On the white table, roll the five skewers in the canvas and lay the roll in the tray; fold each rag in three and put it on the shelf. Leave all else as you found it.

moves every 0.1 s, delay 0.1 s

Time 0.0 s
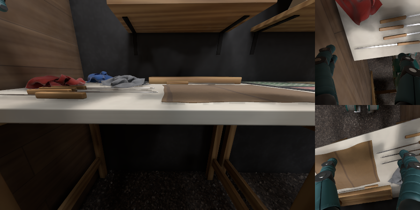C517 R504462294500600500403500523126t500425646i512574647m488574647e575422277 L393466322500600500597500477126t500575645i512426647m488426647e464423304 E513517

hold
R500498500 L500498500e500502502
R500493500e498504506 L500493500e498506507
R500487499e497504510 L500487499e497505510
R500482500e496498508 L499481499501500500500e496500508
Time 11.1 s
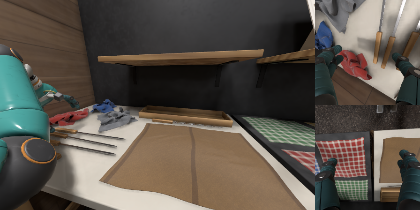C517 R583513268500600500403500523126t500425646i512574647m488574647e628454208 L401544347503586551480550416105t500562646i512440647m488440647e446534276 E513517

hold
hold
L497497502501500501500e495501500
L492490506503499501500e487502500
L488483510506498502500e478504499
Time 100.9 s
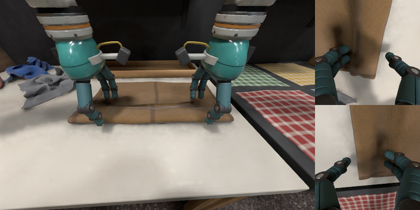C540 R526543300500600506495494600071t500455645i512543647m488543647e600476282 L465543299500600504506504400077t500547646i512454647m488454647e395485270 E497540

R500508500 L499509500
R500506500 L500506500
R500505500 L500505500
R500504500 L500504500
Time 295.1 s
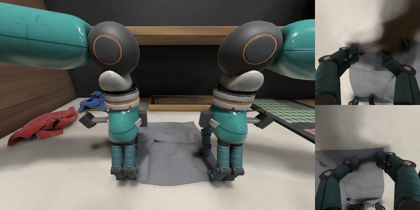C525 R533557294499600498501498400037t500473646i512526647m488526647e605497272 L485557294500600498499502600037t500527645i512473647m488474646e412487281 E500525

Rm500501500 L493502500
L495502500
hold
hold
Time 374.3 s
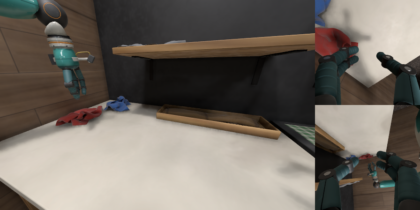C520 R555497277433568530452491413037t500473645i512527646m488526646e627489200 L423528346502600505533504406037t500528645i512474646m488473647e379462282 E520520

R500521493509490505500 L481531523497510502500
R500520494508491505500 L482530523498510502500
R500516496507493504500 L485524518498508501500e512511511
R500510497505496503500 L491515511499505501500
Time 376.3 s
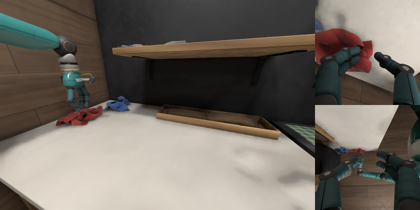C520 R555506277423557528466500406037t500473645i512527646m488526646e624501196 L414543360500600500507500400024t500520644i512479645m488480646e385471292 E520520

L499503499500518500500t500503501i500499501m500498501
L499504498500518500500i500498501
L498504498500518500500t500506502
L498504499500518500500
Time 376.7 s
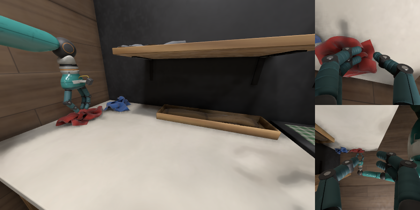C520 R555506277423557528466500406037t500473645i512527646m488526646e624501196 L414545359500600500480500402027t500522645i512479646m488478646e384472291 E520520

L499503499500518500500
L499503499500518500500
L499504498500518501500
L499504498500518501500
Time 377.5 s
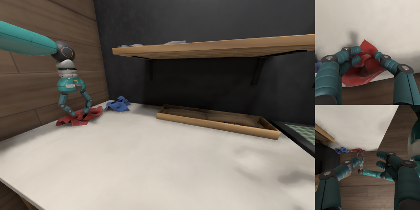C520 R555506277423557528466500406037t500473645i512527646m488526646e624501196 L413548358500600500431500428029t500523645i512478646m488478647e383473290 E520520

L499504499500518500500e499498499
Re502496500 L498505499500518500500
L498505499500518500500
L498505499500518499500
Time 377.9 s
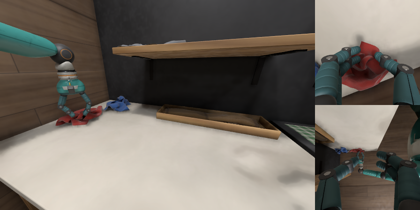C520 R555506277423557528466500406037t500473645i512527646m488526646e625500195 L412550357500600500414500449029t500523645i512478646m488478647e383473290 E520520

L498505500500518499500
L498506500500517500500
L499506499501518500500
L499507499501517499500
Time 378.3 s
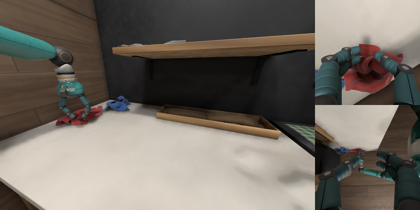C520 R554506274423557528466500406037t500473645i512527646m488526646e625500193 L411552354502600501402502478029t500523645i512478646m488478647e382474287 E520520

L498508500500513499500
L499509500500509500500
L500508500
L500506500
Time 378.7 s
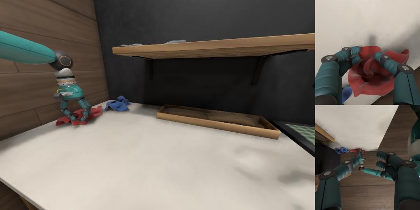C520 R554506274423557528466500406037t500473645i512527646m488526646e625500193 L410556354502600500401502489029t500523645i512478646m488478647e383476287 E520520

L500503500
hold
hold
L499501500
L498502499
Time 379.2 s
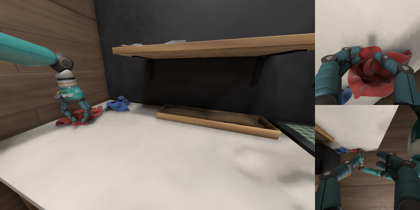C520 R554506274423557528466500406037t500473645i512527646m488526646e625500193 L410557354502600500401502489029t500523645i512478646m488478647e383476287 E520520

L498503499
L497503499
L497504499
L498505499
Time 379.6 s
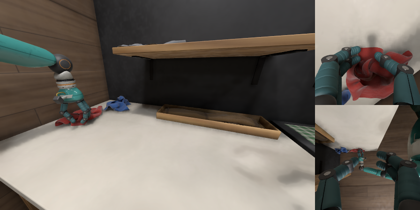C520 R554506274423557528466500406037t500473645i512527646m488526646e625500193 L409558353502600500401502489029t500523645i512478646m488478647e382477286 E520520

L499505500
L500505500
L500504500
L500503500
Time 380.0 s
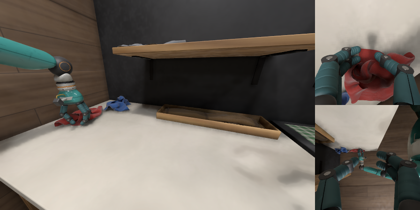C520 R554506274423557528466500406037t500473645i512527646m488526646e625500193 L409560353502600501401502489028t500523645i512478646m488478647e382478286 E520520

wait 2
Lt500496500i500505500m500505500
hold
Lm500505500
Lt500496500i500505500m500505500
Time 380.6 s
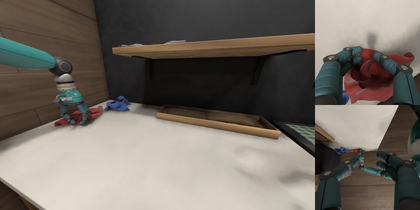C520 R554506274423557528466500406037t500473645i512527646m488526646e625500193 L409560353502600501401502489020t500520645i512483646m488482647e382478287 E520520

Li500505500m500505500
Lt500497501m500505500
Lt500497501i500505500m500505500
Lt500496501i500505500m500505500
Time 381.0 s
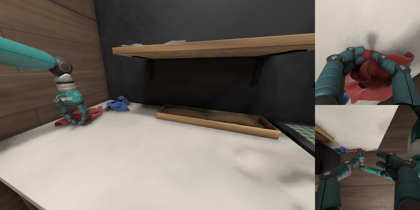C520 R554506274423557528466500406037t500473645i512527646m488526646e625500193 L409560353502600501401502489012t500516645i512488647m488488647e382478286 E520520

Lt500495500i500505500m500505500
Lt500495500i500505500m500506500
Lt500495500i500505500m500506500
Lt500495500i500505500m500506499
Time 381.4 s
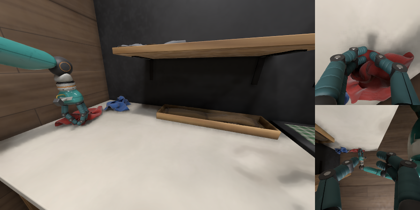C520 R554506274423557528466500406037t500473645i512527646m488526646e625500193 L409560353502600501401502489001t500511646i512493647m488492647e382478287 E520520

Lt500495500i500505500m500507499
Lt500495500i500506500m500507499
Lt500495498i500504498m500505498
Lt500484493i500512494m500513494
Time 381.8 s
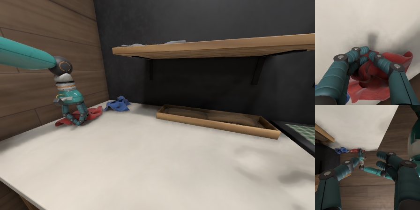C520 R554506274423557528466500406037t500473645i512527646m488526646e625500193 L409559353502600501401502489000t500510646i512496648m488494648e382478287 E520520

Lt500476486i500519489m500520489
Lt500474485i500521489m500522489
hold
Li500519490
Lm500520489
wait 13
L500502500
L500500499
L501498499
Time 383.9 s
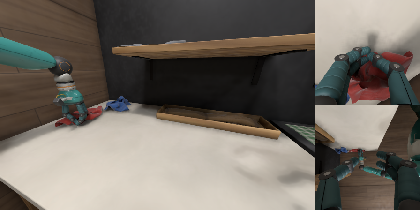C520 R554506274423557528466500406037t500473645i512527646m488526646e625500193 L409559353502600501401502489000t500507645i512498646m488497647e382477286 E520520

L502495498
L504492497500501500500
L506491496
L509491495500502500500
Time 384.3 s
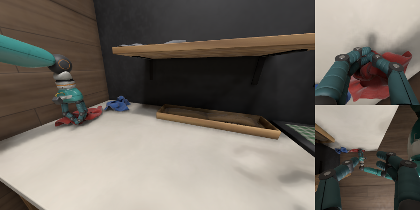C520 R555506277423557528466500406037t500473645i512527646m488526646e625500195 L411556355502600501401502490000t500506645i512499646m488497647e382476289 E520520

L511491493499503500500
L512490492499503500500
L512490492500502500500
L512491492500503500500
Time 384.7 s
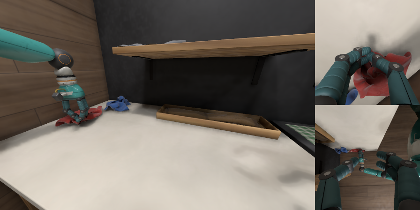C520 R555506277423557528466500406037t500473645i512527646m488526646e625500195 L415553352502600500400502494000t500506645i512499646m488497647e381473288 E520520

L512492492500503500500e500492500
L512491492500503500500t500477486
L511491492
L509494494499502500500
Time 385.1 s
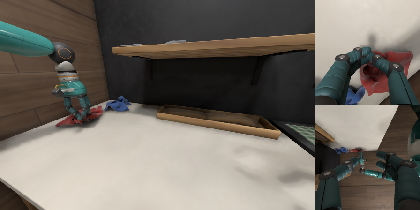C520 R555506277423557528466500406037t500473645i512527646m488526646e625500195 L421549349502600500400502498000t500506645i512499646m488497647e380470288 E520520

L506496496
L503498498
hold
hold
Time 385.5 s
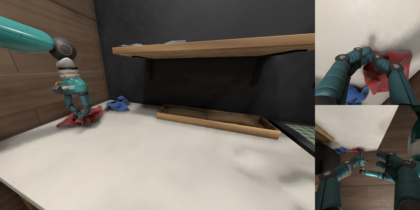C520 R555506277423557528466500406037t500473645i512527646m488526646e625500195 L423547347502600500400502499000t500506645i512499646m488497647e380470288 E520520

hold
hold
hold
L500501500
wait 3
L503497498500503499500
L506492495500506499500
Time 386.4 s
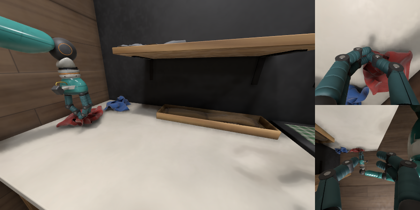C520 R555506277423557528466500406037t500473645i512527646m488526646e625500195 L423547347502600500400502501000t500506645i512500646m488497647e380470288 E520520

L510486491500510499500
L514481488500513499500
L517479486500514498500
L517479486500514498500
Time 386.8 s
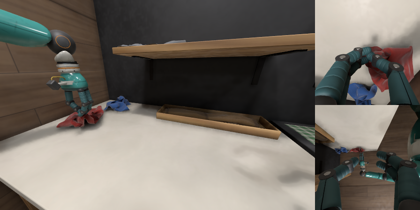C520 R555506277423557528466500406037t500473645i512527646m488526646e625500195 L428540343504600499401504516000t500506645i512500646m488497647e379467286 E520520

L516479486500514498500
L516479486500514498500
L516479486500514498500
L516479487500514498500
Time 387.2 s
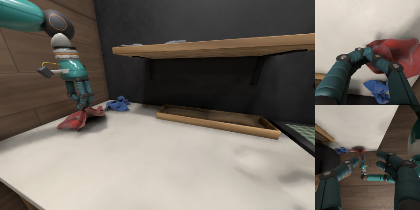C520 R555506277423557528466500406037t500473645i512527646m488526646e625500195 L435531336506600499407506537000t500506645i512503644m488497646e378463285 E520520

L516479487499514498500
L517479488499514497500i500513492
L516479488500513496500
L516478488501512494500
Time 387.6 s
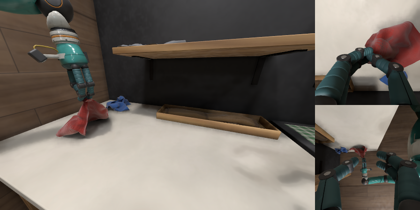C520 R554506274423557528466500406037t500473645i512527646m488526646e625500193 L443520327511599497419510558000t500506645i512503644m488497646e378461282 E520520

L516478489501512494500
L516478489501512494500
L516478490500512494500
L516477490500512494500e502492500
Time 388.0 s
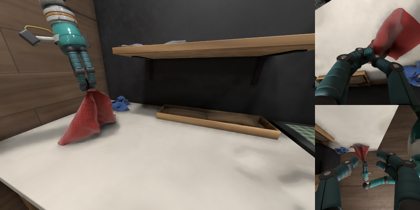C520 R554506274423557528466500406037t500473645i512527646m488526646e625500193 L449511323518598496430516570000t500506645i512504644m488497646e378459281 E520520

L516478489501512494500
L516478489501511494500
L516479489500511494500
L516478489501512494500
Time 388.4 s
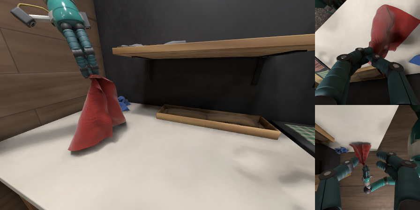C520 R555506277423557528466500406037t500473645i512527646m488526646e625500195 L457502321526596493446520581000t500506645i512504644m488497646e380456285 E520520

L516477489501513494500
L517477490501512494500
L517479490501512493500
L516478490502512493500
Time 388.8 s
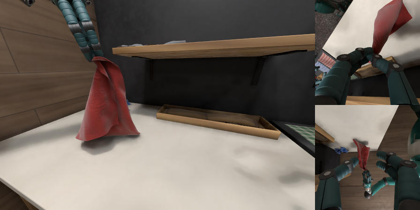C520 R554506274423557528466500406037t500473645i512527646m488526646e625500193 L465490312534593489466523591000t500506645i512504644m488497646e382455284 E520520

L516478490503512493500
L517478490504512492500
L518479491504511491500
L518479491504511491500
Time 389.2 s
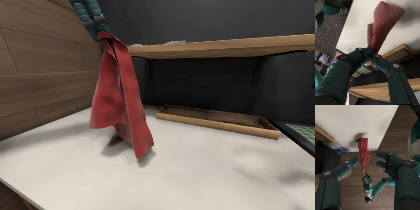C520 R555506277423557528466500406037t500473645i512527646m488526646e625500195 L473481311543589487486521597000t500506645i512504644m488497646e385455289 E520520

L518478491504512491500e505497504
L517478491505512491500
L517479490505511491500
L518479490505511491500
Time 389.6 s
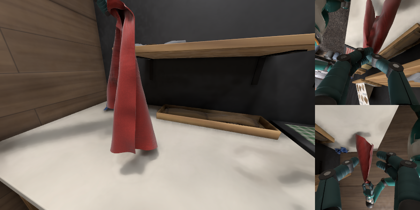C520 R555506277423557528466500406037t500473645i512527646m488526646e625500195 L480472307551585485504515599000t500506645i512504644m488497646e387454291 E520520

L518479491504512492500
L517479491504512492500
L517479491504511491500
L517479491504511491500
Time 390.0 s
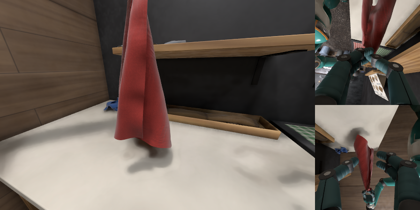C520 R554506274423557528466500406037t500473645i512527646m488526646e625500193 L488462300558579481522507597000t500504644i512504643m488497646e392454292 E520520

L513484493504509493500
L509490496502505496500
L504495499501502498500
hold
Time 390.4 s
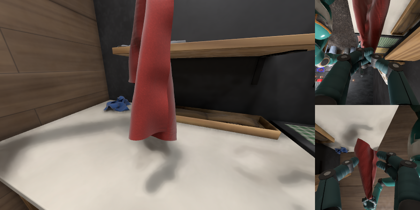C520 R555506277423557528466500406037t500473645i512527646m488526646e625500195 L493456300563574477533501594000t500504644i512504643m488497646e396454298 E520520

hold
hold
hold
E499497
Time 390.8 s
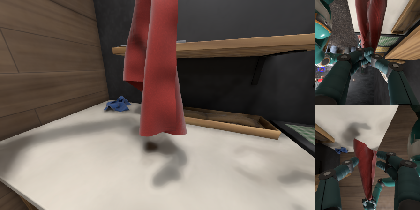C520 R554506274423557528466500406037t500473645i512527646m488526646e625500193 L493456297563574478533500594000t500504644i512504643m488497646e396454294 E520520

E493482
E484462
E479450
E482458
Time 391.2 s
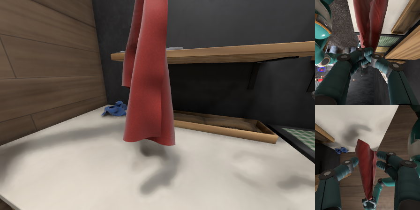C518 R554506278422557527467500406037t500473645i512527646m488526646e625499197 L492456301563574478533500595000t500504644i512504643m488497646e395454297 E518515

hold
hold
hold
hold
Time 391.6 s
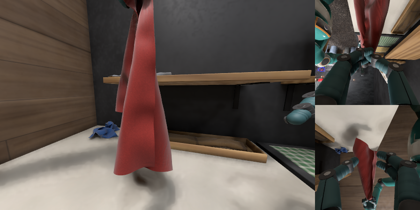C508 R550508281420557520476500403037t500473645i512527646m488526646e629501207 L487458298565574484524500597000t500504644i512504643m488497646e391456285 E515508

hold
hold
hold
hold
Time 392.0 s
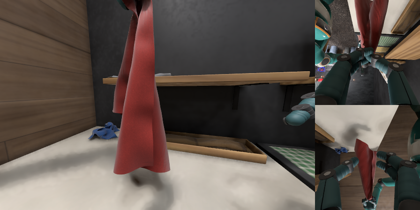C507 R550508281420557520476500403037t500473645i512527646m488526646e629502207 L487458298565574484523500597000t500504644i512504643m488497646e391456285 E515508

hold
hold
hold
hold
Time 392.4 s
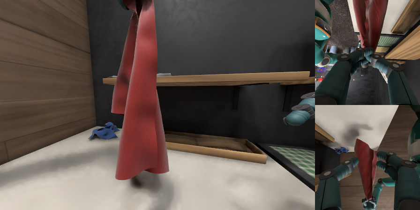C507 R550508281420557520476500403037t500473645i512527646m488526646e629502207 L487458298565574484523500597000t500504644i512504643m488497646e391456285 E515508

hold
hold
hold
hold
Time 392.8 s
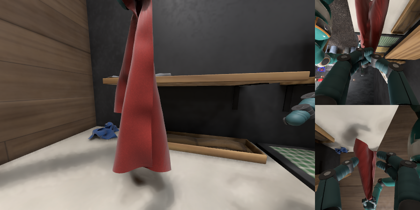C507 R550508281420557520476500403037t500473645i512527646m488526646e629502207 L487458298565574484523500597000t500504644i512504643m488497646e391456285 E515508

hold
hold
hold
hold
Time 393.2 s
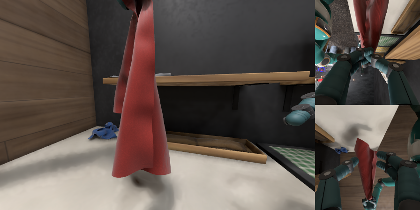C507 R550508281420557520476500403037t500473645i512527646m488526646e629502207 L487458298565574484523500597000t500504644i512504643m488497646e391456285 E515508

hold
hold
hold
hold
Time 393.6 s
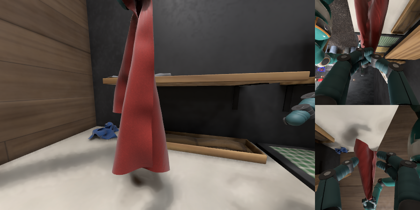C507 R550508281420557520476500403037t500473645i512527646m488526646e629502207 L487458298565574484523500597000t500504644i512504643m488497646e391456285 E515508

hold
hold
hold
hold
